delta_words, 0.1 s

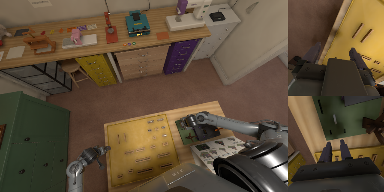R 328 941 102, 0 100 0, 25 0 -97, 28. L -308 893 -98, 0 100 0, 89 0 45, 93. Base. Head -23 69. Camera 1051, 0 93 36, 100 0 0

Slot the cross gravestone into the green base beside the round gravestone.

R left 51 up 6 near 6 cw 1 L right 0 B500500500
